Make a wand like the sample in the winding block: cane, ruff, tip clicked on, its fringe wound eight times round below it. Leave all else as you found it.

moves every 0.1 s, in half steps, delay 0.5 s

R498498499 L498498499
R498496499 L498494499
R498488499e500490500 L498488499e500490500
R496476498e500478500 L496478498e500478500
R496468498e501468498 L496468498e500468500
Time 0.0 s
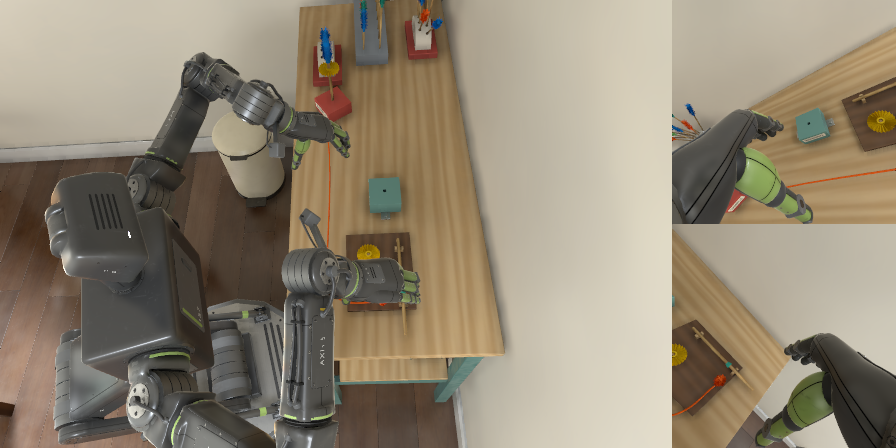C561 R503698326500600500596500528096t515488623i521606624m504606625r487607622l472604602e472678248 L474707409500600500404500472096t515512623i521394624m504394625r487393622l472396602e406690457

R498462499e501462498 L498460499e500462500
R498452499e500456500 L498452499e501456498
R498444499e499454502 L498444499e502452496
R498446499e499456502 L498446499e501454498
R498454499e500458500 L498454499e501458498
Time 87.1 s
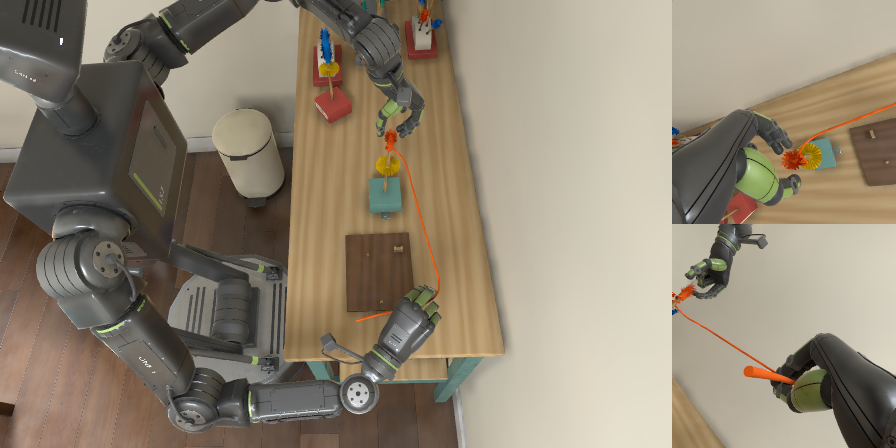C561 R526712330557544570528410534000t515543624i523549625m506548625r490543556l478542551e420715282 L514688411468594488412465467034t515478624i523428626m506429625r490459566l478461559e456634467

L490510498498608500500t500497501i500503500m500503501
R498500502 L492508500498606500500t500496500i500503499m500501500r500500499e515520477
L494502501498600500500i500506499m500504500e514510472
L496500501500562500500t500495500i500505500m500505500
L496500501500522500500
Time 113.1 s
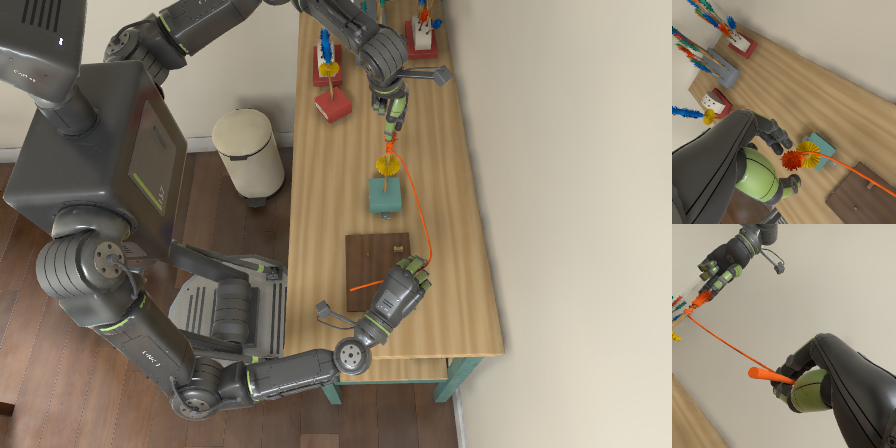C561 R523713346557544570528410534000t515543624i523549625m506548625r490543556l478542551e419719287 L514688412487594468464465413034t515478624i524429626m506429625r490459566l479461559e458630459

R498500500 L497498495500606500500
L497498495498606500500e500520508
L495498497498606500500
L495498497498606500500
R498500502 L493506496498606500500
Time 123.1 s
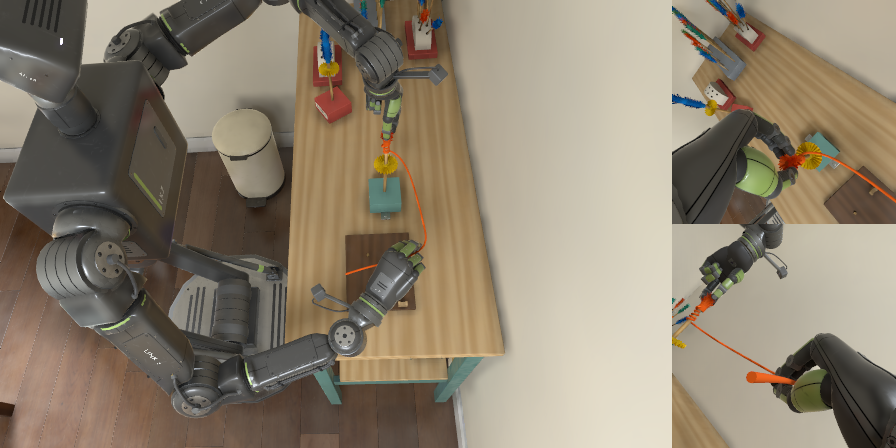C561 R521711354557544570528410534000t515543624i523549625m506548625r490543556l478542551e418720288 L512691414496594466489466407014t515468624i523441625m506437626r490458556l478458551e458632462

hold
hold
hold
hold
hold
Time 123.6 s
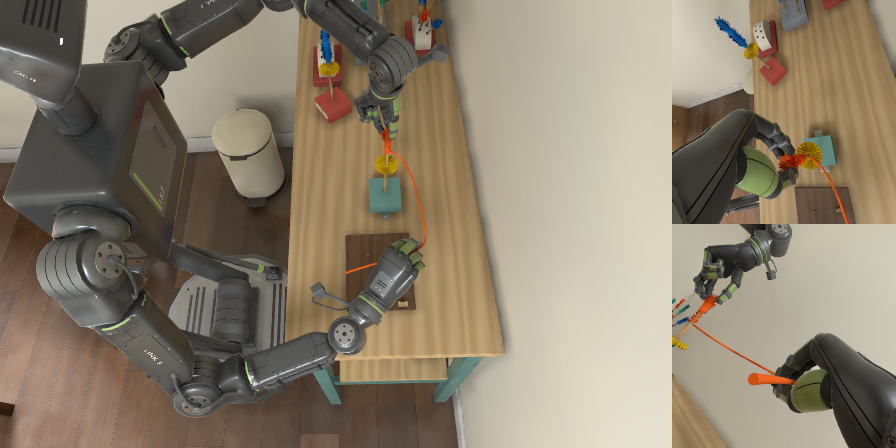C561 R521711355557544570528410534000t515543624i523549625m506548625r490543556l478542551e418720289 L512691413515594470540466415015t515468624i524440625m506437626r490457556l478458551e460631456

L498498500
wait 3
R501498494 L501498496
R505498487 L506498493
R507498487 L506500491
R504498489 L506498493t500493497i499502499m500506497
R501498494 Lt500497499i500501500m500502499
Lt500501500i500499500m500499500
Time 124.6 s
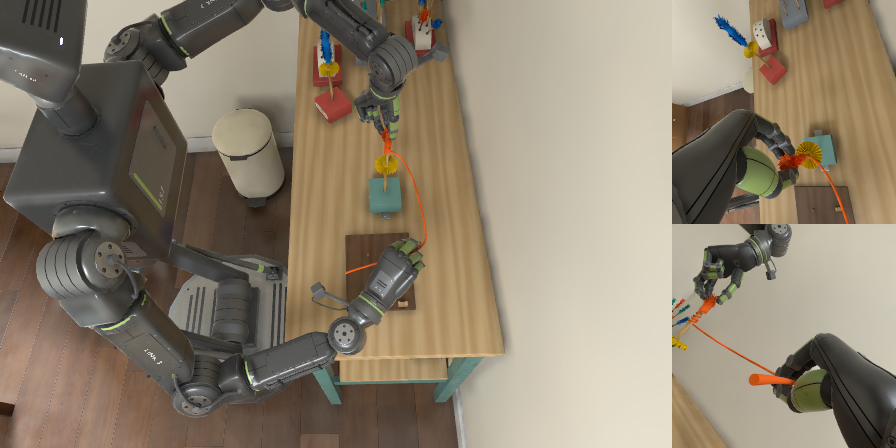C561 R521711355557544570528410534000t515543624i523549625m506548625r490543556l478542551e418720289 L512691413515594469541466415015t515468624i524440625m506437626r490457556l478458551e460631456

L498494500t500503500i500497500m500497500
L498492500500508500500t500505500i500495500m500495500
L500488500500546500500t500508500i500489500m500492500r500502504l500502504
L502486500498586500500i500491500m500494500r500501504l500501503e490488518
L502488502498602500500i500494500m500497500r500502507l501502506e486490528
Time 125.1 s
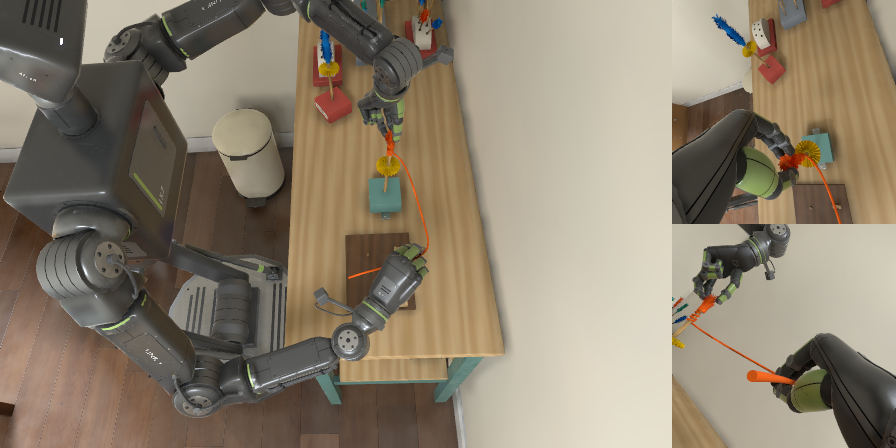C561 R523711352557544570528410534000t515543624i523549625m506548625r490543556l478542551e419720288 L514691412515594469541466415016t515469624i523440625m506437625r490457556l478458551e461632454

L502494502500606500500l500500503e488498528
L504498501500606500500r500500504l500500503
L502498498498606500500r500500502l500500502
L501500496498606500500r500500502e490510529
L501498496500606500500
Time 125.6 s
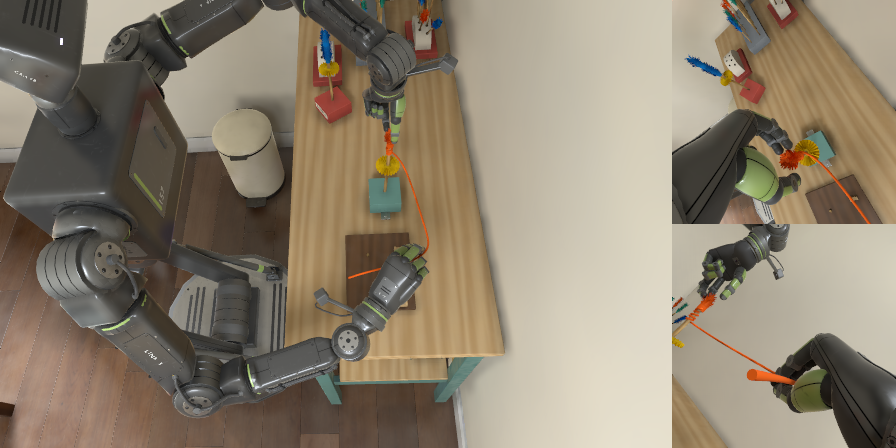C561 R523711352557544570528410534000t515543624i523549625m506548625r490543556l478542551e419720288 L514688411500594465501465406033t515477624i524429625m506428625r490458559l478459554e460630456

L499498496500606500500r500500502l500500501
L497498493498606500500e496520520
L497498495498608500500
L496498497498606500500l501501501
R498500500 L495498497498606500500e504524503
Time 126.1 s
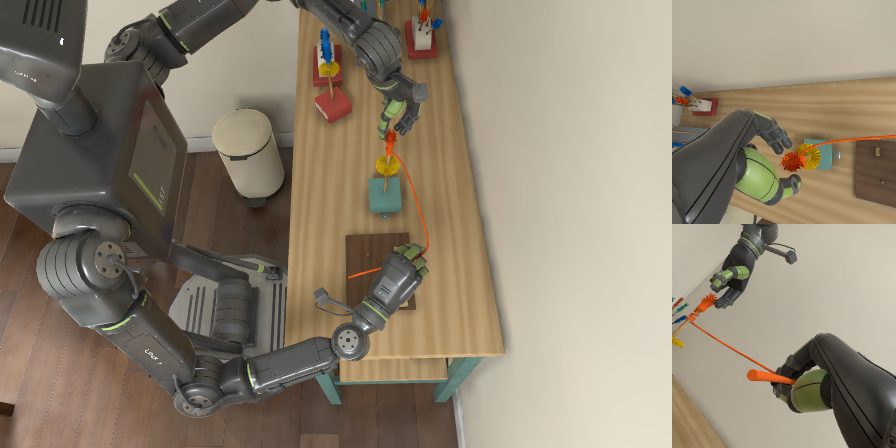C561 R523711352557544570528410534000t515543624i523549625m506548625r490543556l478542551e419720288 L514688412471594482421465449035t515478624i524429625m506428625r490459565l478460558e456631464

L495498495498606500500
L493506494500606500500
L492512498500608498500t500497500i500503500m500503500e514528482
L492508500498608500500t500496499i500501500m500503499r500500499e515522477
R498498502 L492502500498600500500t500496500i500503500m500505500r500501500e516514473
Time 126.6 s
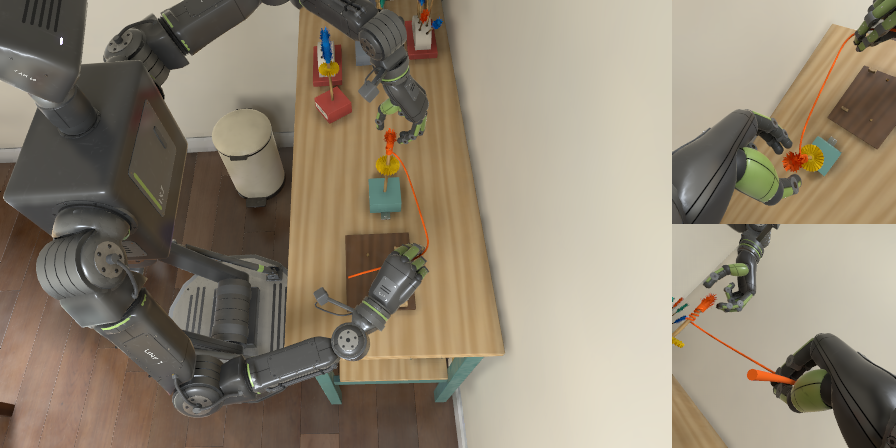C561 R523711352557544570528410534000t515543624i523549625m506548625r490543556l478542551e419720288 L514688411469594515415465540035t515478624i524429625m506428625r490459566l479461559e456637469

L494500501498562500500t500491500i500510500m500505500
L496500501500522500500
Lt500497500i500504500m500505500
L495500503500498498500t500501500m500502500
R493498507 L493500507500488498500t501495498i499502499m500502499r500500499l500500499
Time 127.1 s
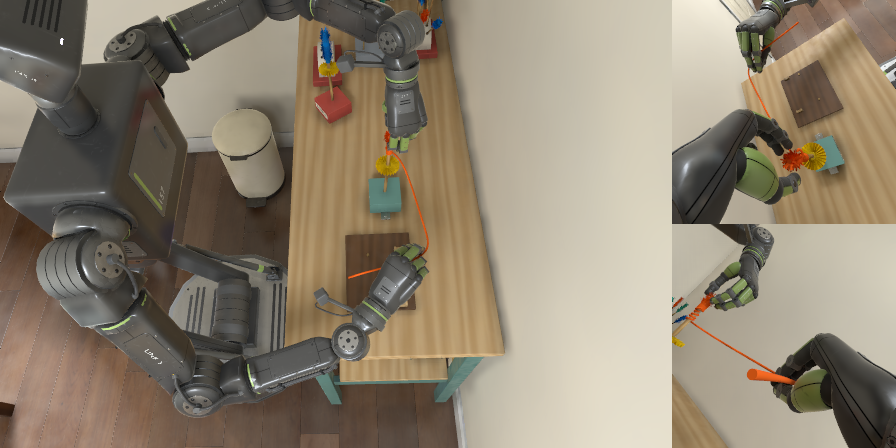C561 R523711352557544570528410534000t515543624i523549625m506548625r490543556l478542551e419720289 L514690411496594534489466593030t515475624i524430625m506431625r490459566l479461560e459643465

R489498512 L492498509500472500500t501488497i499506499m500504498r500500497l500500497
R489496514 L494498509500440500500t501484495i499508498m500506497
R493496513 L498498508502412500500r500500497l501500497e485484523
R496496509 L501498506502400500500i499509497m499508497r500500497l501499497e486478520
R497496505 L501498504500396500500t502488497m499506498r500500497
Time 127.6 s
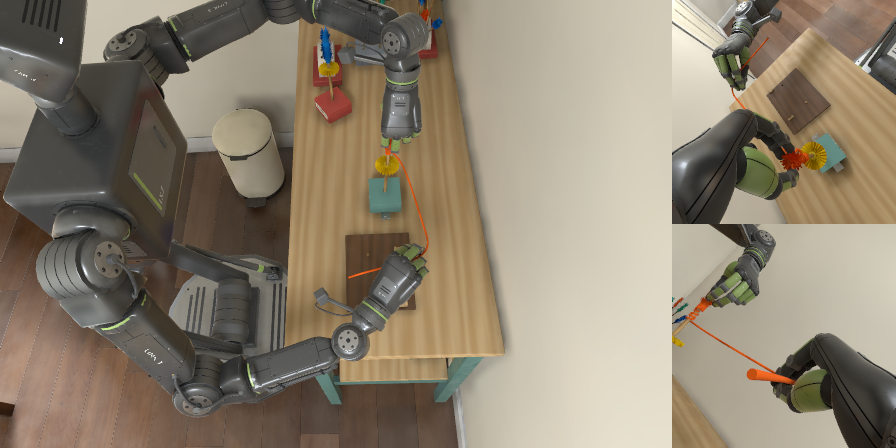C561 R523712352557544570528410534000t515543624i523549625m506548625r490543556l478542551e419720289 L514691411502594534506466594018t515470624i524437625m506437625r490460566l479461560e459644464

R497498504 L500498502500396500500t502490498i498508498m500505499r500500497l500500498
R497498505 L499498504502396500500t502488497m500504499r500500497l500500498e493476503
R497498505 L499498504502396500500t502486495i498509497m500504498l500500498
R497498504 L499500504500396500500t501488496i499508497m500503498r500499497l500499498
R497498504 L499500504500396500500t501491497m500502499e503478484
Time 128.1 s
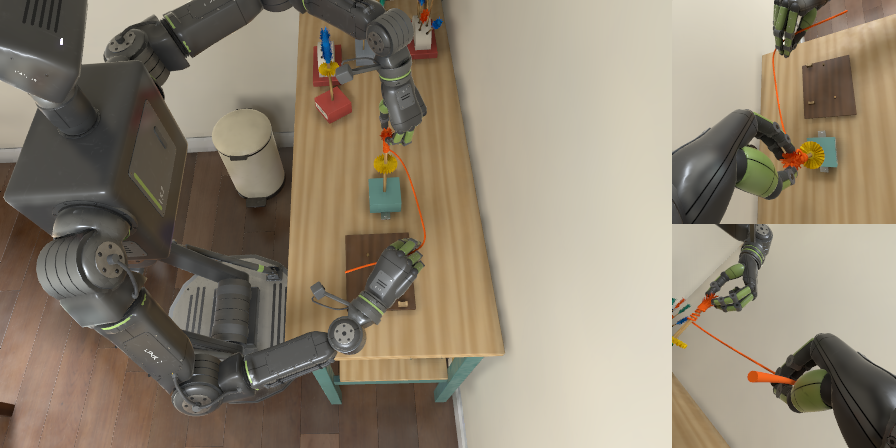C561 R521711355557544570528410534000t515543624i523549625m506548625r490543556l478542551e418721289 L512691413479594527443466574014t515467623i524438625m506439624r490460562l479460555e456641470

R497498504 L497498505502396500500l500499499
R497496504 L495498505502396500500t502489497r499499499l500499499
R497496504 L495500503500396500500t501491497i498506498
R497498505 L495500503500396500500t502489497i498507498r499498499e513488468
R497498505 L493500503502396500500t502488496i498508497m500503499
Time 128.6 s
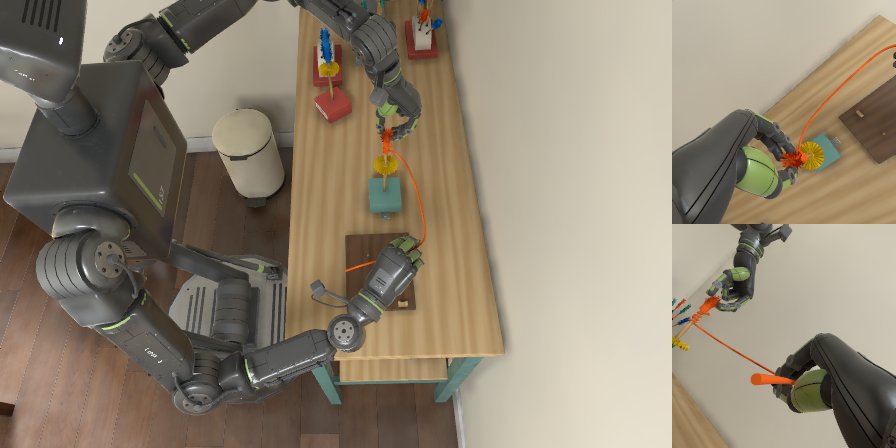C561 R521711356557544570528410534000t515543624i523549625m506548625r490543556l478542551e418721290 L512691413466594501406466503013t515467624i524438625m506439624r491460558l479460552e454636471

R497498504 L493498503502396500500t502486495i498509497m500504499
R497496504 L492500500500398500500t502486496
R497496505 L492500498500398500500e512502470
L494500499500404500500e510500471
L496500501500440500500
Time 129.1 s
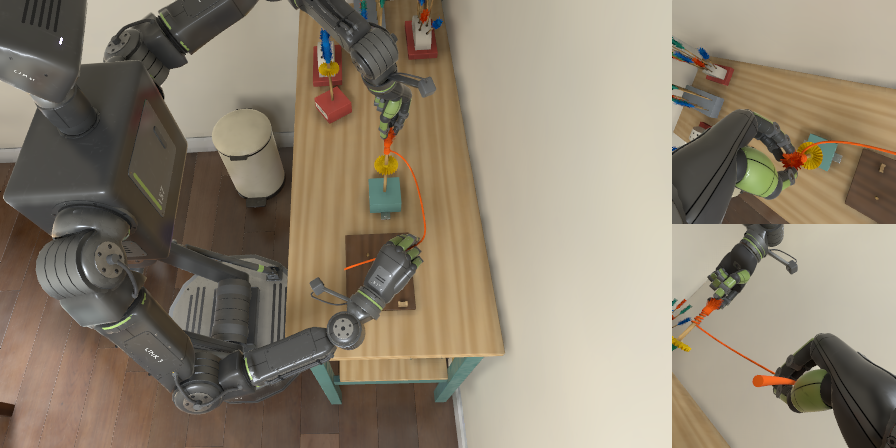C561 R520711358557544570528410534000t515543624i523549625m506548625r490543556l478542551e418721290 L512690413483594470454466418013t515467624i524438625m506439624r490458556l478459551e456631464

R500498502 L498500502500478500500
hold
L498500500
hold
R499498496 L500500498
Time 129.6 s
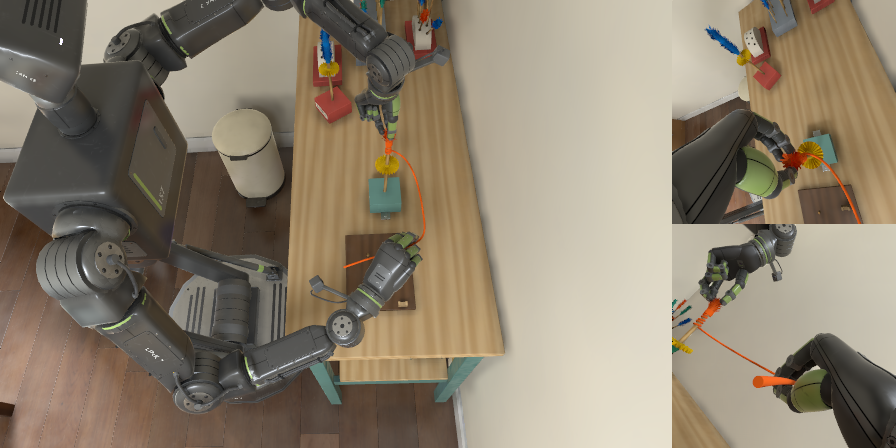C561 R520711358557544570528410534000t515543624i523549625m506548625r490543556l478542551e418721290 L512690413513594469537466413013t515467624i523439625m505440624r490458556l478459551e460631457

R502498490 L503500495
R505500487 L506500491
R507498487 L508500491
R504498491 L507500493t501492498i499505499m500502500
Lt500499500i500501500m500501500
R500500498 L505498497t500503500i500499500m500499500
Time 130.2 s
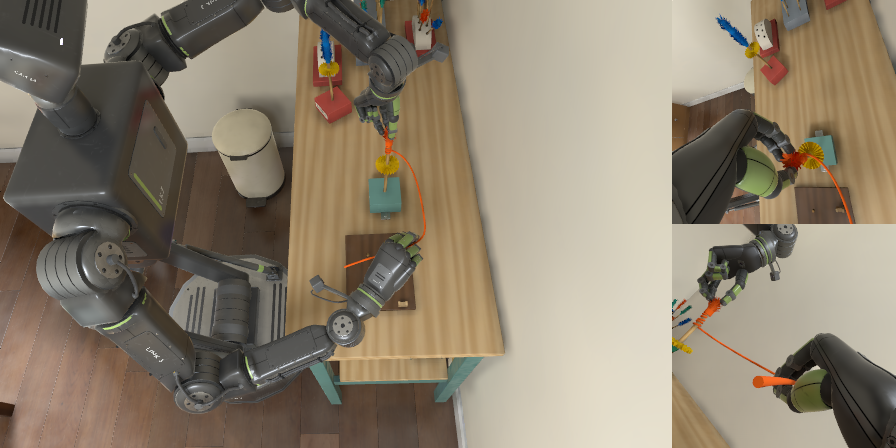C561 R520711359557544570528410534000t515543624i523549625m506548625r490543556l478542551e418721290 L512690413515594470541466415013t515467624i523438625m505440624r490458556l478459551e460631456

L505496497t500504500i500497500m500496500
L505492497498522498500t500509500i500492499m501491500r500501502l500501501
L504488499498564498500i500492499m501490500r500501504l500501503
L506486501496596499500i500493499m502491501
L504490503498606500500t501503500i500497500r500501506l501501505e488492528
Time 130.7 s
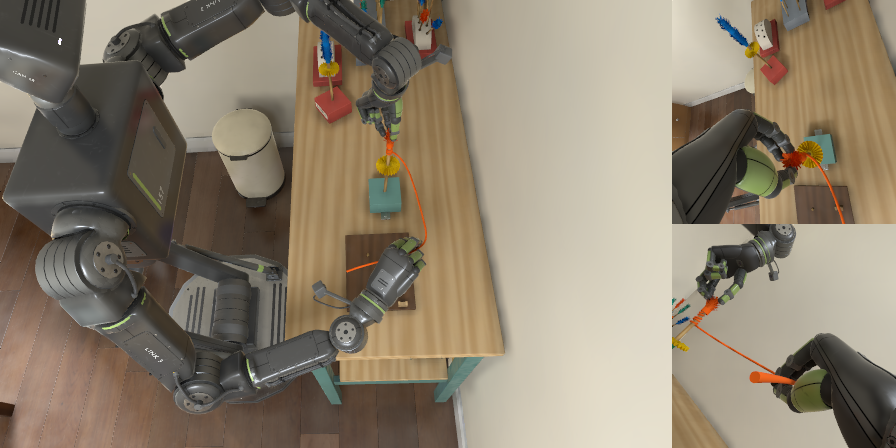C561 R522711356557544570528410534000t515543624i523549625m506548625r490543556l478542551e419721290 L513690412514594470541467415014t514467624i523437625m505439624r490458556l478459551e461632453

R497498504e503496496 L502496500498608498500i500500501m501500501r500501505e488494530
L502496498498608500500i500502501m500502500r500501505l500500503
L503498496498606500500r500500502l500500502
R498498500 L501498496500606500500r500500502l500500502e490510527
L499498496500606500500
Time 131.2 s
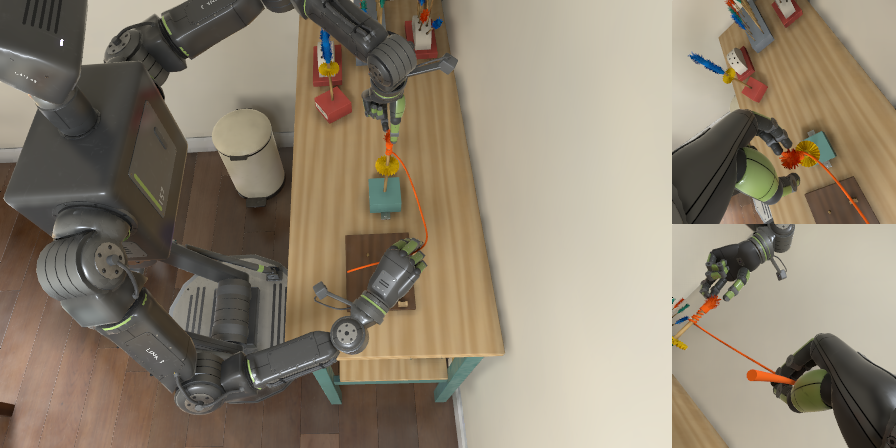C561 R522711355557544570528410534000t515543624i523549625m506548625r490543556l478542551e419721290 L514689411504594467513466407032t514476624i524429625m506429624r490459559l478460553e460631456

R498500500 L499496496498606500500
L497498495498606500500l501501501e496520518
L497498495498606500500
L497498495498606500500
L495500495500606500500e507522495
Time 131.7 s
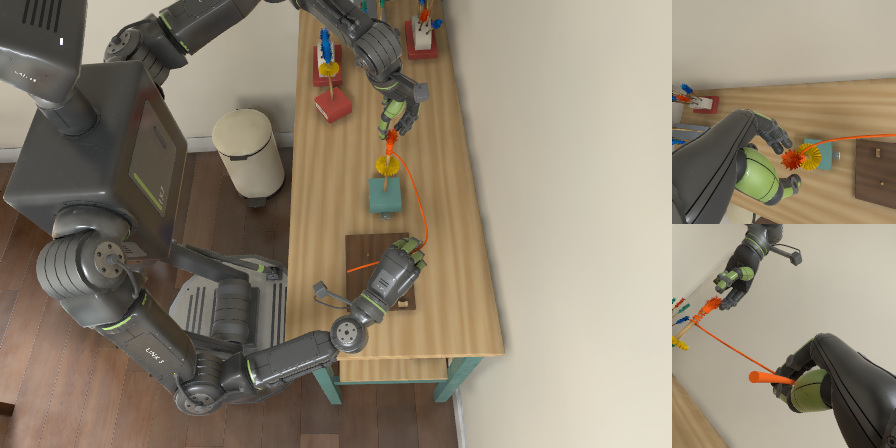C561 R522712356557544570528410534000t515543624i523549625m506548625r490543556l478542551e419720289 L514688411471594481422465448034t515478624i524428626m507428625r490460565l478460558e456632465

L493502496500608498500
L493508496498608500500
R498498500 L492512498498606500500t500499500i500501500
L492506500498606500500t500494499i500504499m500503499r500500499l500500499e515520475
L492500500500588500500t500492500i500510500m500509500r500499500l500499500e514504472
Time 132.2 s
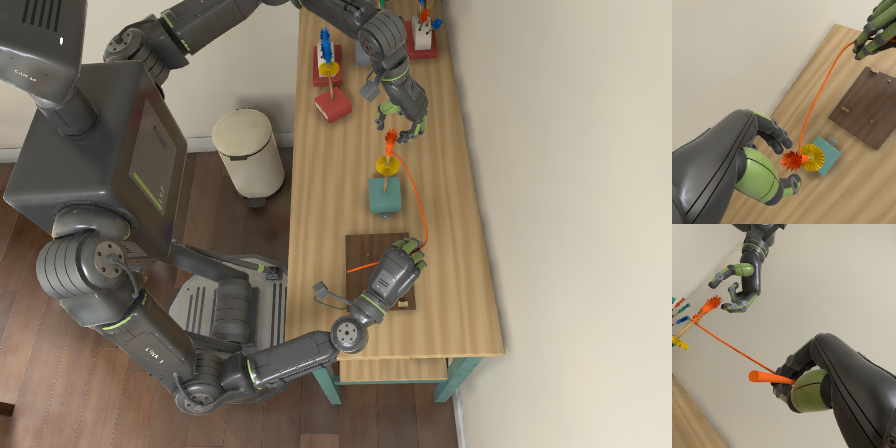C561 R522712356557544570528410534000t515543624i523549625m506548625r490543556l478542551e419720290 L514688411467594511411465530034t515478624i524429626m507428625r490460566l479461560e456638469

L494498501500544500500t500498500i500502500m500501500r500500499e507504485
L496498501500512500500t500494499i500503499m500503499r500500498l500500499
R496498501 L497500504t500498501i500504500m500504501r500501500l500501500
R495500505 L497502505500494498500i500504501m500504501r500500501
R492498509 L493500507500482498500t500499501i500503501m500503501l500500501
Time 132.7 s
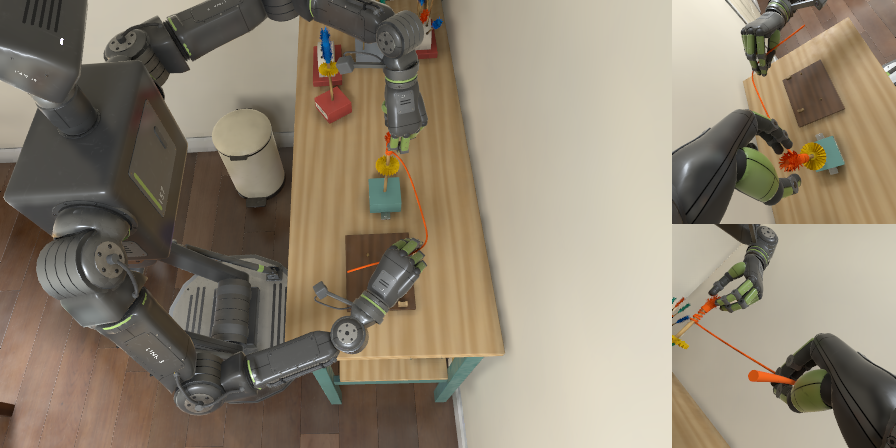C561 R522712356557544570528410534000t515543624i523549625m506548625r490543556l478542551e419720290 L514690411495594534487466593032t515476624i524430625m507429625r490460566l479461560e459644465

R489496512 L492498509500460500500i500501499m500501499
R491496514 L494498507500428500500t500494498i499503498m500503498r500500498l501499499e487490524
R494498511 L498498508502406500500t500493498r500500497l501500497e485482523
R496498507 L501496504500398500500t501493498m499504499l501500497e486480520
R497498505 L502498502500396500500t501492497i500503499m499505498r500500497
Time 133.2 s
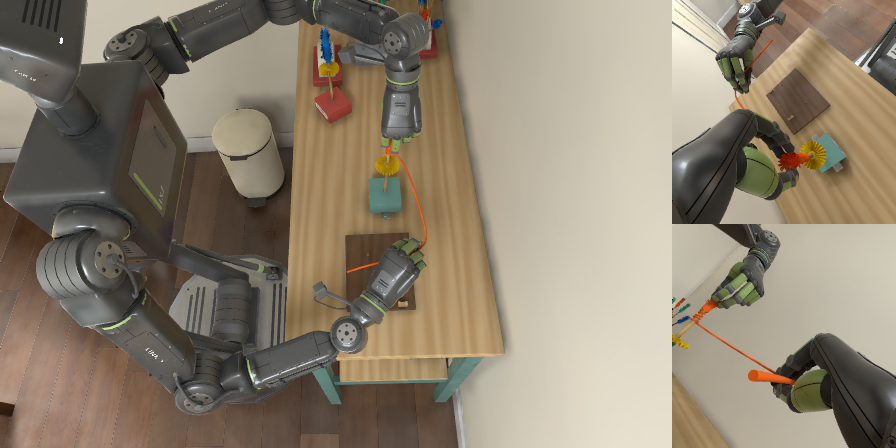C561 R522712356557544570528410534000t515543624i523549625m506548625r490543556l478542551e419720290 L514691412502594534505466594018t515470624i524437626m507436626r490460566l478461559e459645464

R497496504 L502498502500396500500t501490497m500506498r500500497l501500497
R497498504 L499498504502396500500t501489497i500504499m500507498e496478499
R497498504 L499498504502396500500t501488496i499504499m500508497r500500497
R497498504 L499496504500396498500t500491498i499502500m500506498r500500497l500500498e503476486
R497496504 L497498504500396500500l500500498
